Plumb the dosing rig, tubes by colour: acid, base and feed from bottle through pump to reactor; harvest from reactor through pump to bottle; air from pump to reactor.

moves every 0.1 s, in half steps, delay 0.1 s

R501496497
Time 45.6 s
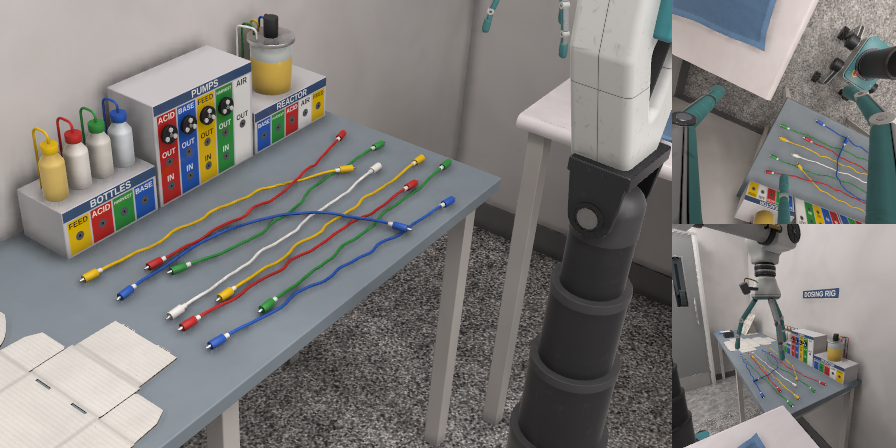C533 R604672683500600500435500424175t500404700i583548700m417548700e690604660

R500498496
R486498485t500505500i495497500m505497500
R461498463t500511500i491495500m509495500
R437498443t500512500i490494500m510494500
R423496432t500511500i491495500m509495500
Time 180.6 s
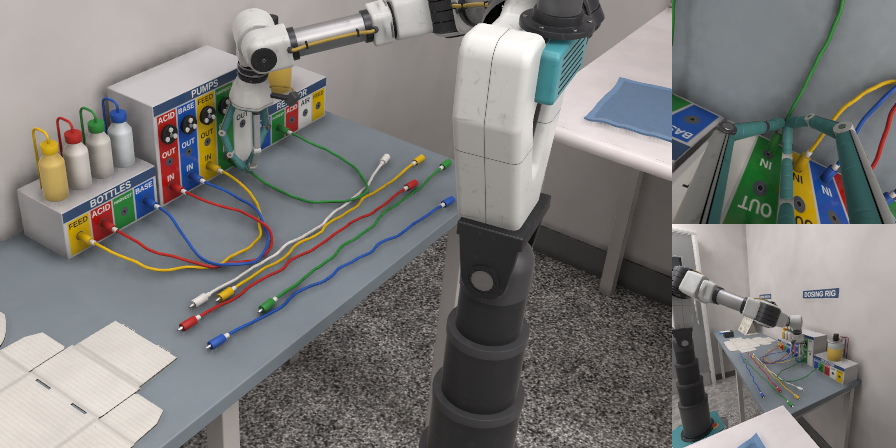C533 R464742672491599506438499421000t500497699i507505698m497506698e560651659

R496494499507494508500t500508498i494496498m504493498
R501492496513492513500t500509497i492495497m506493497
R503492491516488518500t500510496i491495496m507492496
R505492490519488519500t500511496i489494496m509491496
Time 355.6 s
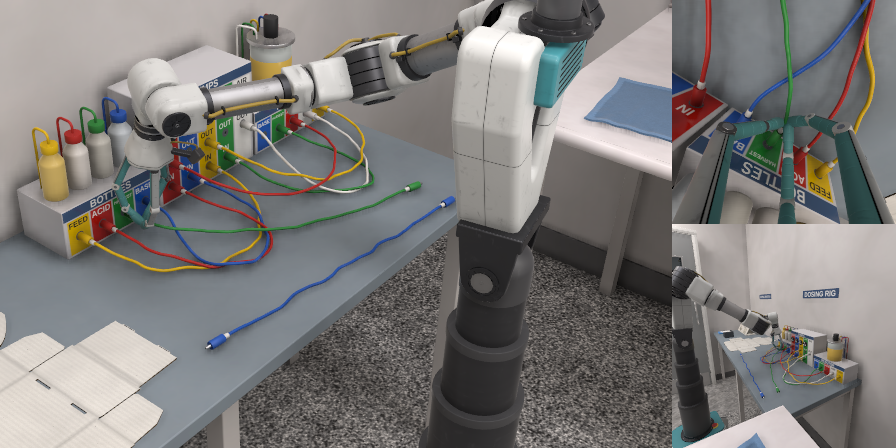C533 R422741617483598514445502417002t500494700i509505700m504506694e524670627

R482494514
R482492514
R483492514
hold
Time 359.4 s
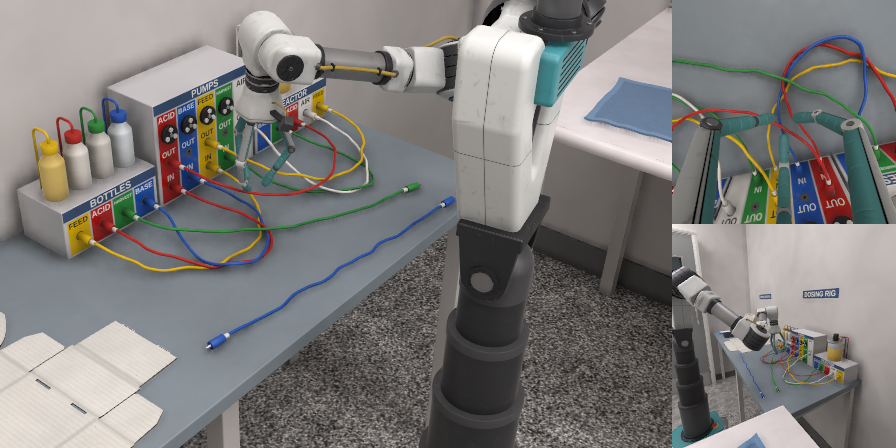C533 R476729634491599507401492494029t500479699i518510699m482511700e569677647

R597516527493548498500
R597516527492548496500
R600516528492548496500
R598516529492548496500
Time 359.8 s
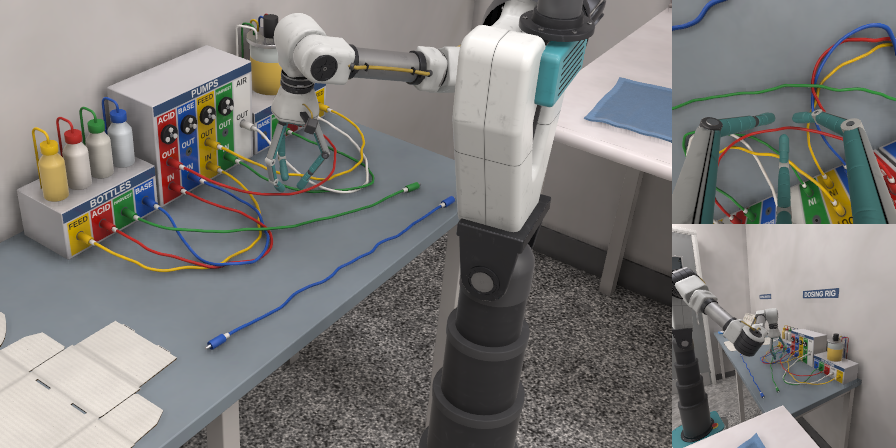C533 R494733639495600504403494525029t500479699i518510699m482511700e585676649

R598516529495548497500
R598516529495548497500
R597516527496546495500e599454512
R597516527494546496500e594446511
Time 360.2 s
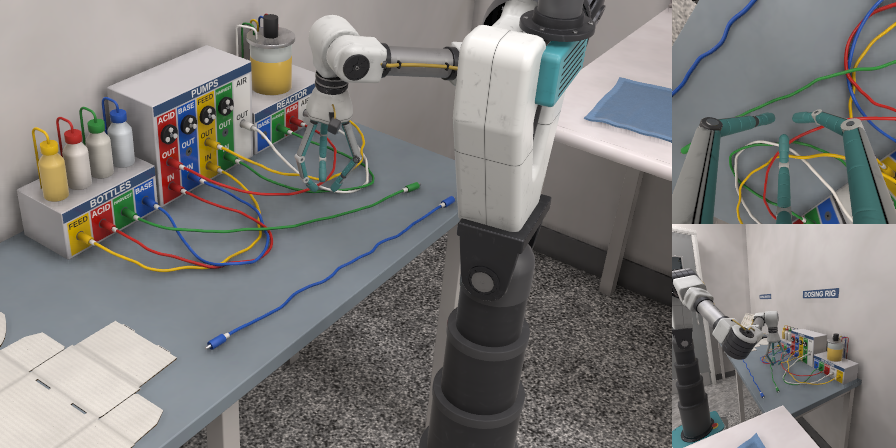C533 R510736644497600502413496550029t500479699i518510699m482511700e602671650

R595516528496546495500
R593516526496546495500
R578512521497538497500
R557508515497528497500
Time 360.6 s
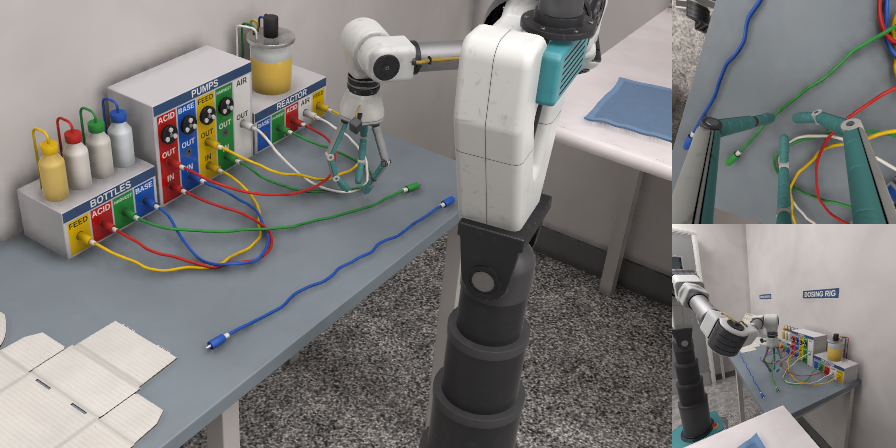C533 R524738648499600500427499568029t500479699i518510699m482511700e616662652

R532502508499516498500
hold
R504498499
hold
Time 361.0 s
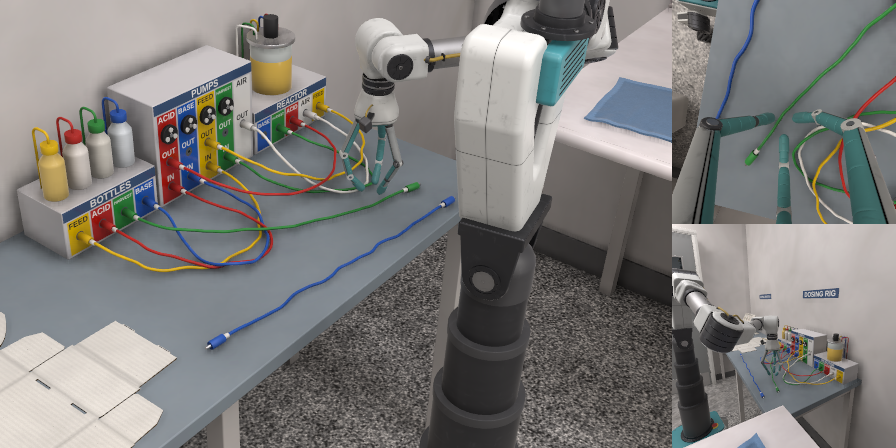C533 R528739649500600500432500573029t500479699i518510699m482511700e619659652

hold
R516504510
R531510525500502500500
R558520548
R573528562500504500500
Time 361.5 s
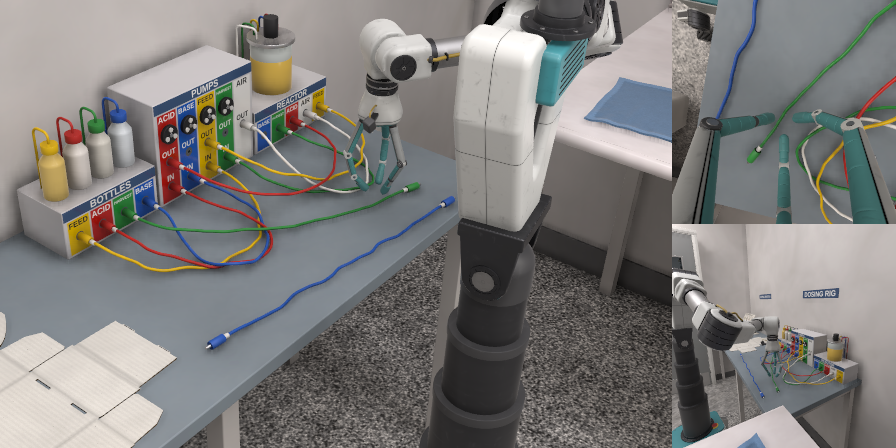C533 R532741653500600500432500574029t500479699i518510699m482511700e623654653

R567536558
R552538544
R529534524
R514526512t500503500i497499500m503498500
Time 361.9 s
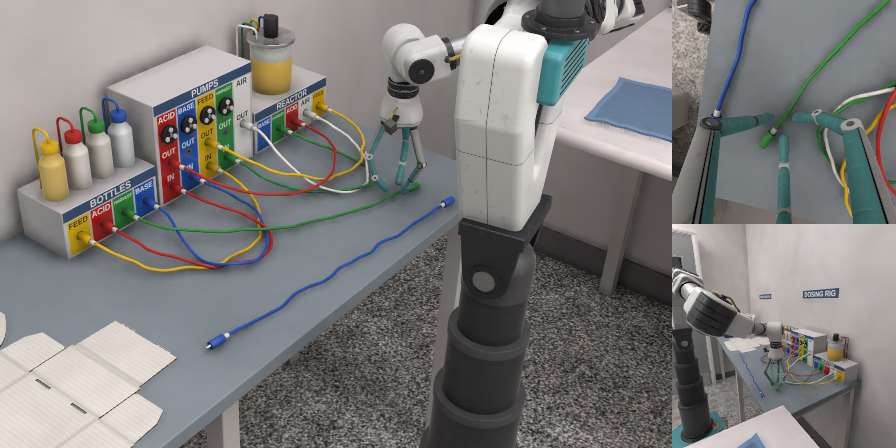C533 R542748662500600500433500575029t500479699i518510700m482511700e628644654

R505518503t500505500i496498500m505497500
R502510499i496498500
Rt500505500i496498500m505498500
Rt500505500i496498500m504498500
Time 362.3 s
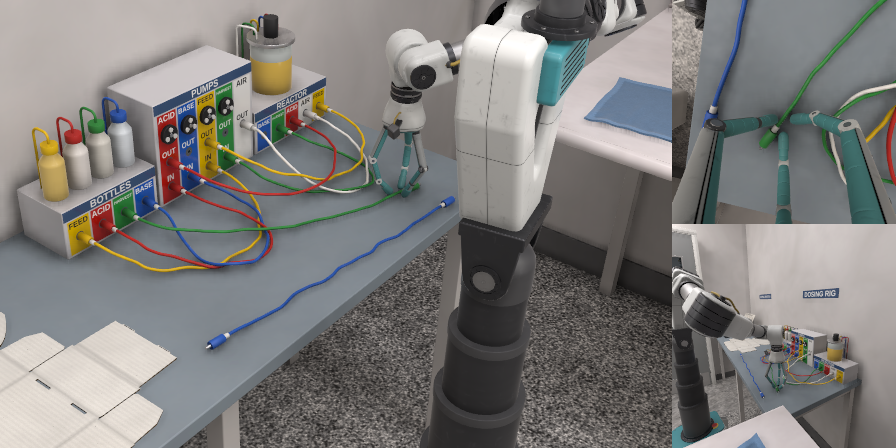C533 R542749663500600500433500574019t500484699i514508699m486508699e628645653

Ri496498500m504498500
Rt500505500i496498500m504498500
Ri496498500m504498500
R503502497t500505500m504498500
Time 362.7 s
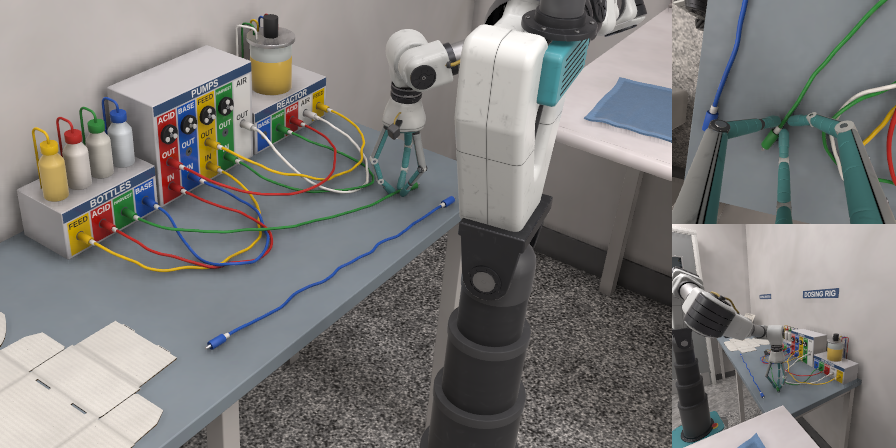C533 R542749662500600500433500574010t500489700i510506699m491506699e628645653

R501488497t500505500i496497500m499500500
R501472497t500506500i496497500m499500500
R499456498t500507500i495496500
R501450496t500508499i494496499
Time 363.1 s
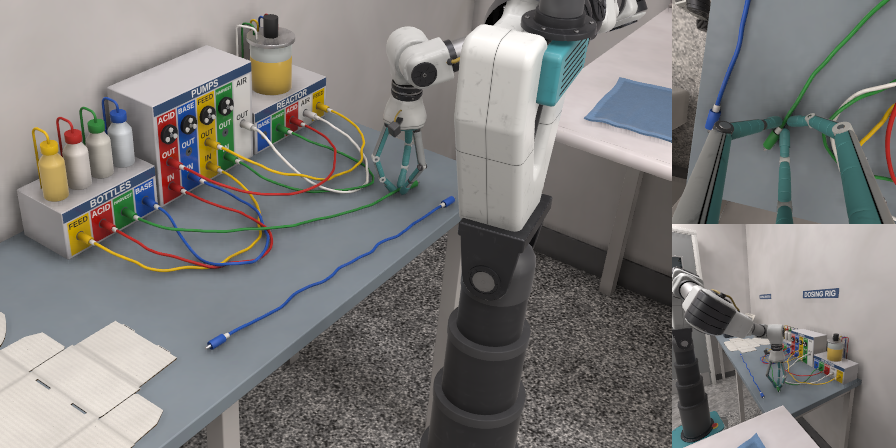C533 R542745662500600500433500575009t500491701i509507701m490508700e628642655

R501462496t500503499i493495499
Rt500508497i493495497m503496499
Rt500512495i488492494m508492496
R499496498t500511496i490493495m506494497
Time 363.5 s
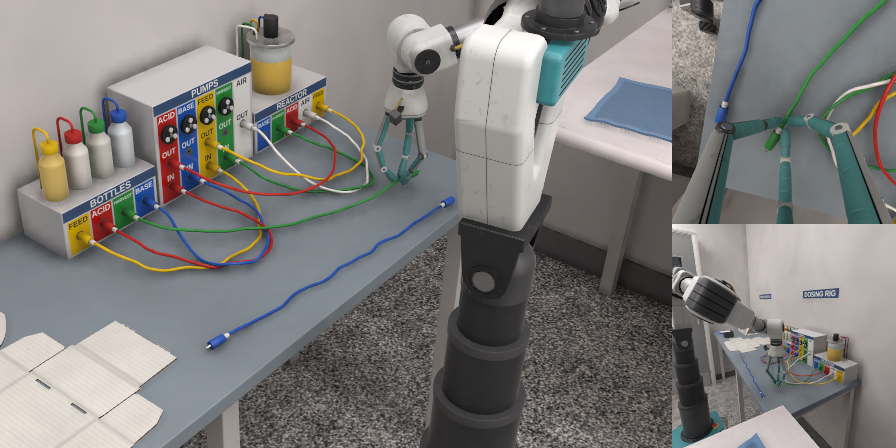C533 R542741662500600500433500575007t500492701i508506701m491508699e628636656

hold
hold
R493492498500494500500m506493498
R483486499503486501500i490493496
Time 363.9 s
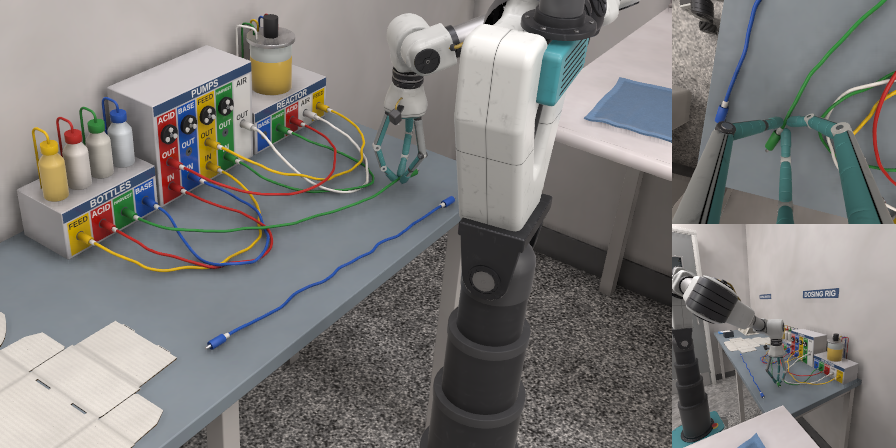C533 R542741662500600500433500574007t500492701i508506701m492508699e628636656

R466474499503474503500t500511496m507493497
R453466498504464505500i489493495
R442458498504458505500
R441456498506454504500i488492495m507492497
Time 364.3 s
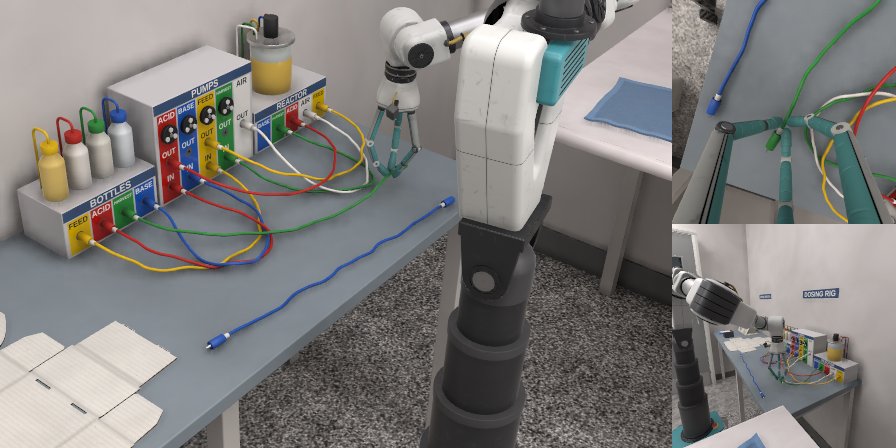C533 R534736663498600502419497559006t500492701i508506701m492508699e625639657

R438456497506452504500t500511496
R439456499508450504500
R436458498508450504500t500512496m507492497
R437462500508452504500i487492495
